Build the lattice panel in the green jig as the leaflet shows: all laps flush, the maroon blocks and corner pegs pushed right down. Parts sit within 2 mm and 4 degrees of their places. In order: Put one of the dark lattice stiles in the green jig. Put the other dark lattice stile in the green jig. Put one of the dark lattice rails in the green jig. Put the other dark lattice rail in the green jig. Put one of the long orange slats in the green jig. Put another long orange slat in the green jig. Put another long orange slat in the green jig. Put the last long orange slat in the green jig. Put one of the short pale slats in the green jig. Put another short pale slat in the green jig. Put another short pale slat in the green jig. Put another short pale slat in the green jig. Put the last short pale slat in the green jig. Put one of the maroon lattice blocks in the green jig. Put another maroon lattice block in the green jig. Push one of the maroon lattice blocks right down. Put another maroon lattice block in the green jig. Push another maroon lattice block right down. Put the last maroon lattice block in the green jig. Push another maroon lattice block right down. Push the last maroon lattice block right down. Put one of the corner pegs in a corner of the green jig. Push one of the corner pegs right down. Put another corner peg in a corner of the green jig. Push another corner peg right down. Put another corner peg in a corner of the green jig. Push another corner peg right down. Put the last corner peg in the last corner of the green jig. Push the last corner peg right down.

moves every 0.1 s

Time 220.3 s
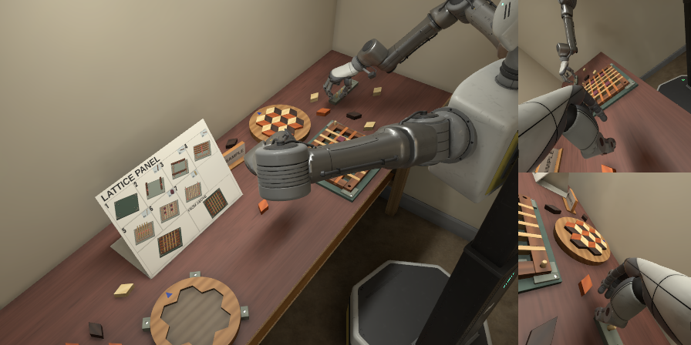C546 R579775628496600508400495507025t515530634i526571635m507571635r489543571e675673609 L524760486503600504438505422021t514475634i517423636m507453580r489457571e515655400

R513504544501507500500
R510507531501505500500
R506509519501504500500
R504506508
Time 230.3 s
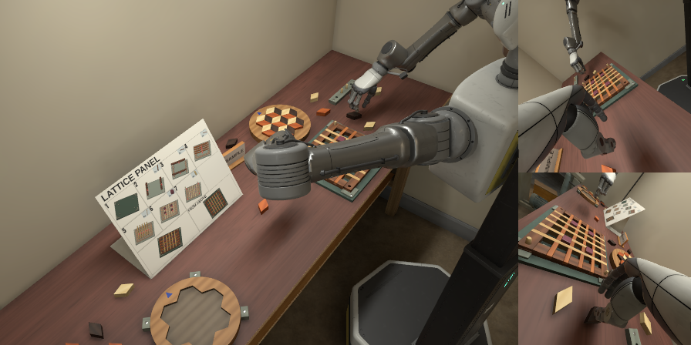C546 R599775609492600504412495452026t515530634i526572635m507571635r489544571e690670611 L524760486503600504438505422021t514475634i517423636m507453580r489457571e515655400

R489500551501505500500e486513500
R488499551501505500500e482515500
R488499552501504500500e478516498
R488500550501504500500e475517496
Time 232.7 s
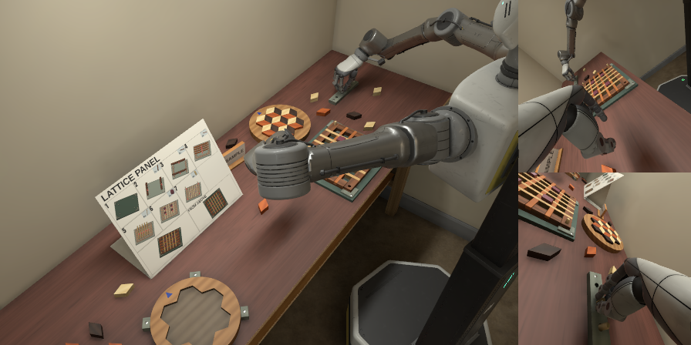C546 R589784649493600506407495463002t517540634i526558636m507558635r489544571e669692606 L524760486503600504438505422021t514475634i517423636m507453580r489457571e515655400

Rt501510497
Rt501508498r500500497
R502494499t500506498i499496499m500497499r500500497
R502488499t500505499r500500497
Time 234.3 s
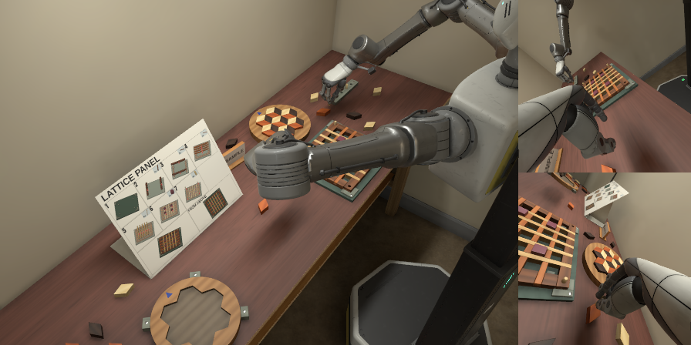C546 R570770610493600506407496463000t517544634i526560636m506558635r489545562e667671607 L524760486503600504438505422021t514475634i517423636m507453580r489457571e515655400

R478499452
R478499452
R478499452
R478499452
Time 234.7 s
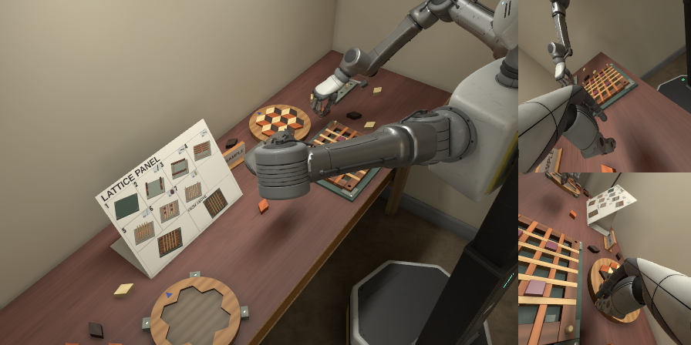C546 R559770589493600506407496463000t517544634i526560636m506558635r489545562e656669604 L524760486503600504438505422021t514475634i517423636m507453580r489457571e515655400

R478499453
R479499452
R479499453
R478499452
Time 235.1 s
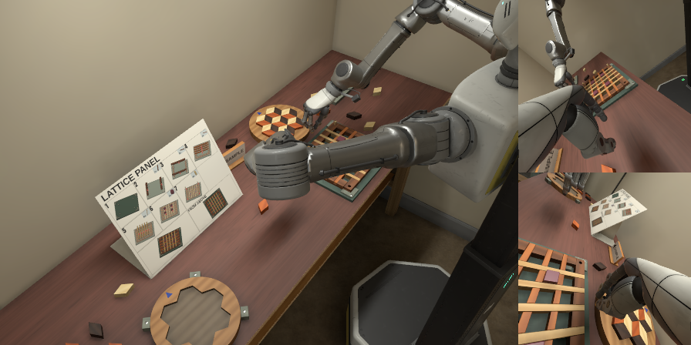C546 R549770569493600506407496463000t517544634i526560636m506558635r489545562e643667598 L524760486503600504438505422021t514475634i517423636m507453580r489457571e515655400

R477498452
R479499453
R480500456
R483503461
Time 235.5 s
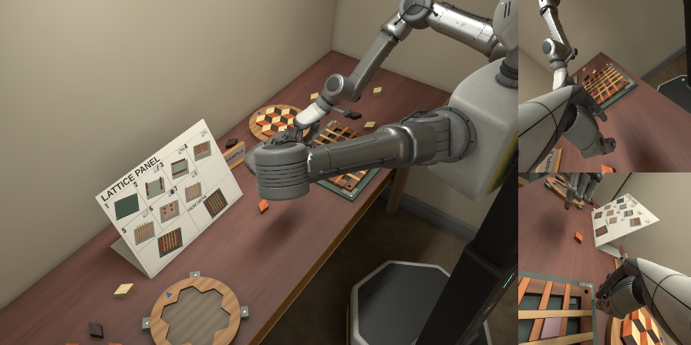C546 R539771549493600506407496463000t517544634i526560636m506558635r489545562e629667587 L524760486503600504438505422021t514475634i517423636m507453580r489457571e515655400

R488506472
R493509483
R497510492
R500508497
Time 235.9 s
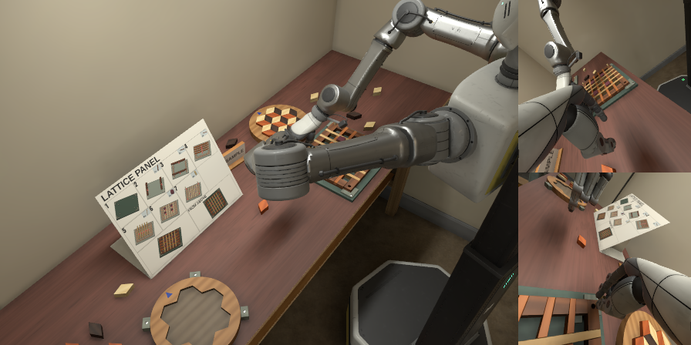C546 R536775542493600506407496463000t517544634i526560636m506558635r489545562e623671582 L524760486503600504437505422021t514475634i517423636m507453580r489457571e515655400

R502504500
hold
hold
hold
L500498502500498500500
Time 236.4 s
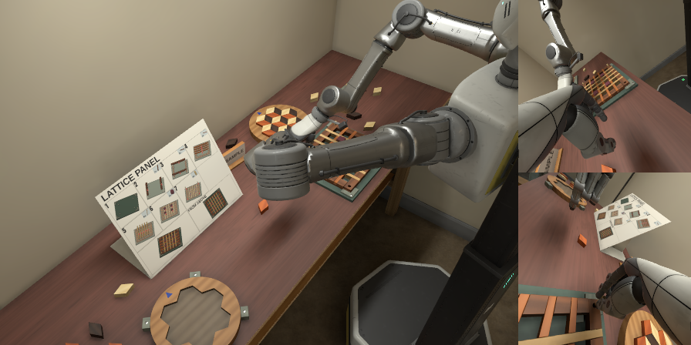C546 R536776542493600506407495463000t517544634i526560636m506558635r489545562e623672582 L524760486503600504438505422021t514475634i517423636m507453580r489457571e515655400

L499498505501495501500
L497498510502492504500
L494499514503489505500
L494500515503489505500
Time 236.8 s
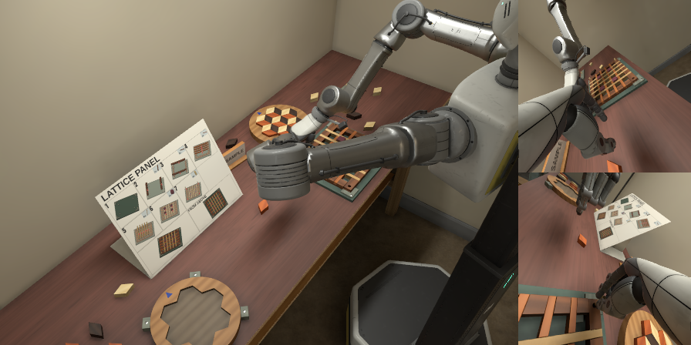C546 R536776542493600506407495463000t517544634i526560636m506558635r489545562e623672582 L521760490498600506447504416021t514475634i517423636m507453580r489457571e515655400

L493501515503489506500
L495502515503489505500
L498503514504490505500
L499505513503491505500
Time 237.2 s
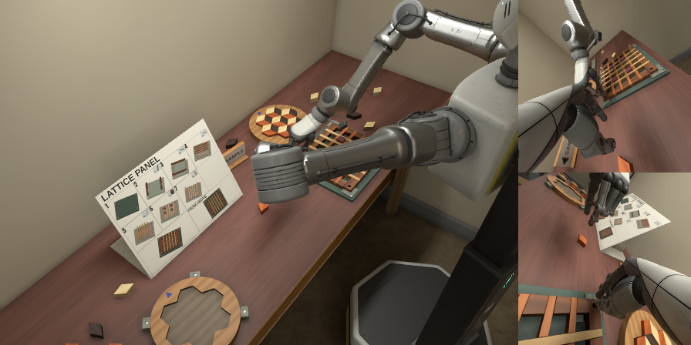C546 R536776542493600506407495463000t517544634i526560636m506558635r489545562e623672583 L518761497490599508460504408021t514475634i517423636m507453580r489457571e514659400

L499506512503490505500
L498509514503487506500
L499512515503485507500
L501512515503485508500
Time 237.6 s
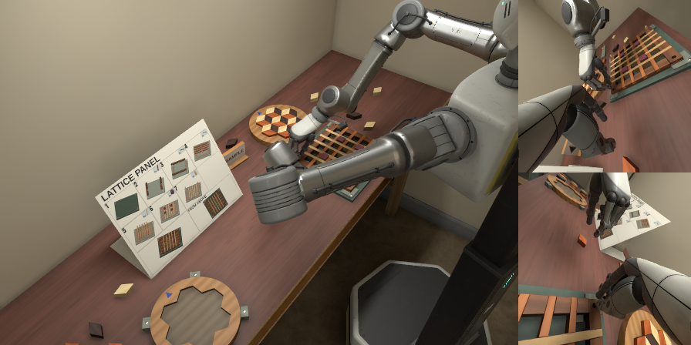C546 R536776542493600506407495463000t517544634i526560636m506558635r489545562e623672583 L516765503480598508477504403021t514475634i517423636m507453580r489457571e513673399

L503512513503485508500
L506511509502486508500
L508509506501487507500
L507506504501491505500
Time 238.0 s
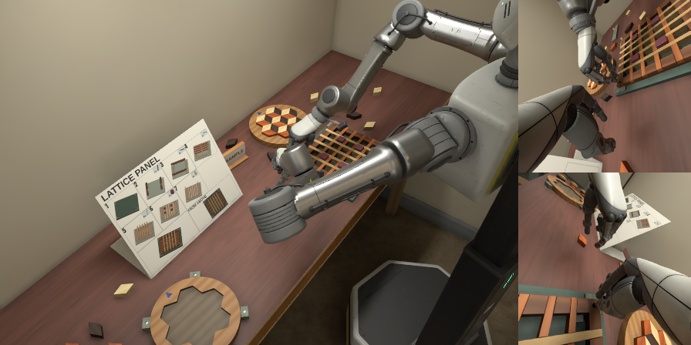C546 R536776542493600506407495463000t517544634i526560636m506558635r489545562e623672583 L518770507469595505498505400021t514475634i517423636m507453580r489457571e513689400

L505503502500495503500
L504501500500497502500
hold
hold
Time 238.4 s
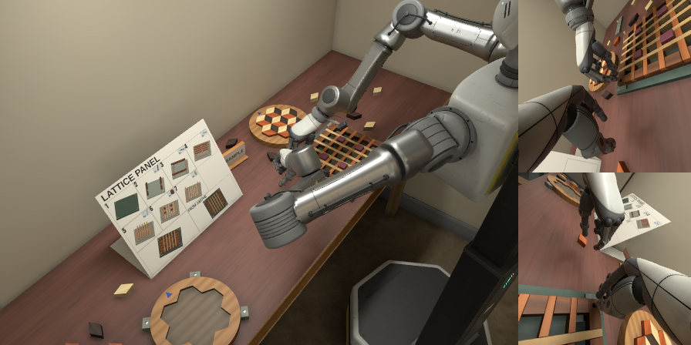C546 R536776542493600506407495463000t517544634i526560636m506558635r489545562e623672582 L519771507466594504503505400021t514475634i517423636m507453580r489457571e513694401

hold
L501499500
hold
L501499500
L500499501
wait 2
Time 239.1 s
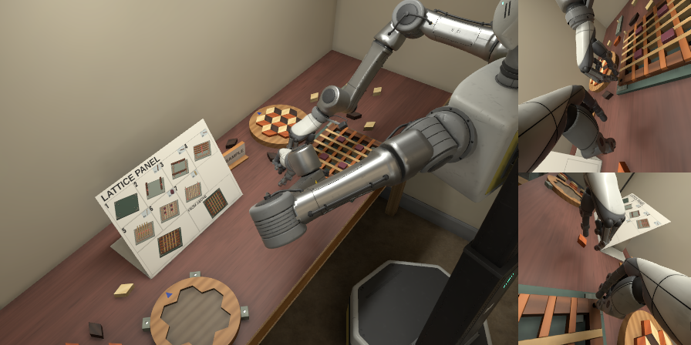C546 R536776542493600506407495463000t517544634i526560636m506558635r489545562e623672582 L518771508466594504503505400021t514475634i517423636m507453580r489457571e513694402

hold
R503500500
R504501500
R503502500
R501503500
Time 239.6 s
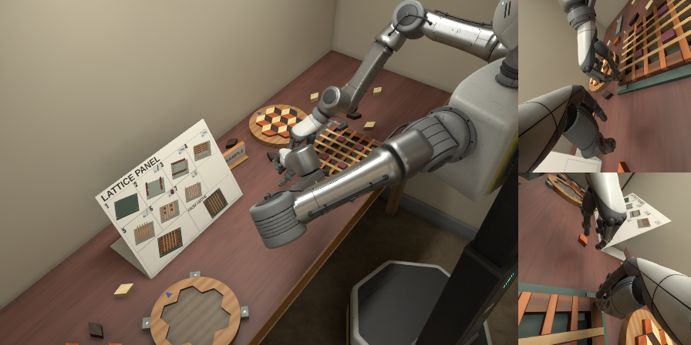C546 R537777542493600506407495463000t517544634i526560636m506558635r489545562e624673583 L518771508466594504503505400021t514475634i517423636m507453580r489457571e513694402

R499503500
R499502500
R501501500
R503501499
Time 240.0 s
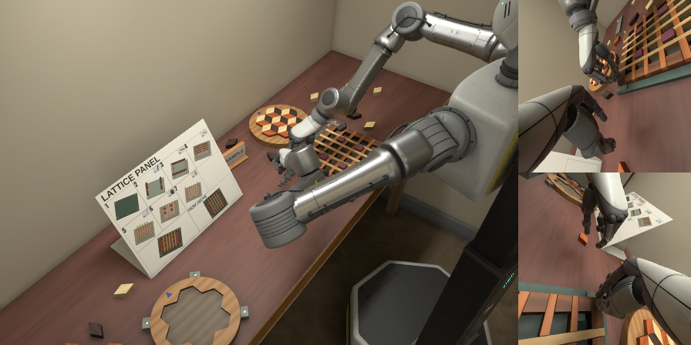C546 R536778542493600506407496463000t517544634i526560636m506558635r489545562e623674582 L518771508466594504503505400021t514475634i517423636m507453580r489457571e513694402

hold
hold
R501499500
hold
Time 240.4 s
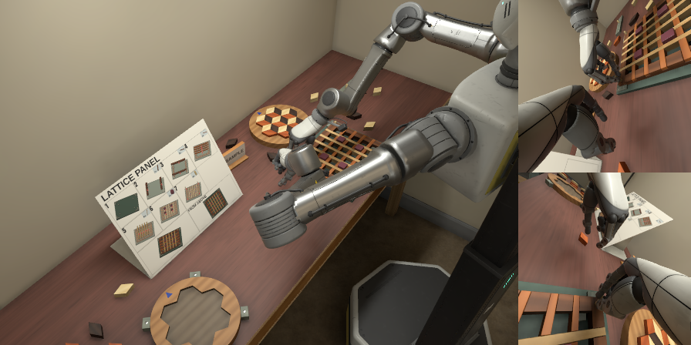C546 R536778542493600506407495463000t517544634i526560636m506558635r489545562e623675583 L518771508466594504503505400021t514475634i517423636m507453580r489457571e513694402

hold
R502502500
R502505501
R501505501
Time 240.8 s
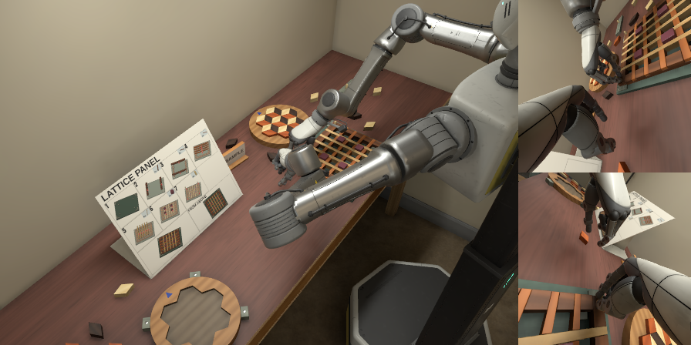C546 R536780543493600506407495463000t517544634i526560636m506558635r489545562e624676583 L518771508466594504503505400021t514475634i517423636m507453580r489457571e513694402

R501504500
R502502500
hold
hold
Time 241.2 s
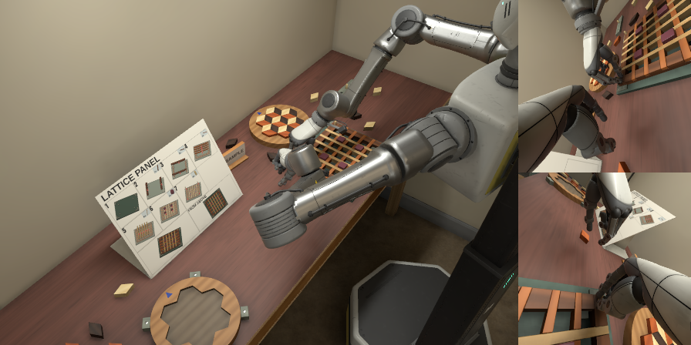C546 R536781543493600506407495463000t517544634i526560636m506558635r489545562e624677583 L518771508466594504503505400021t514475634i517423636m507453580r489457571e513694402

R501499500t500505498
Rt500501499i499499499m500501499r500500502
Rt498492500i500506500m500508500r500499505
Rt498487501i501511500m500513501r500497508
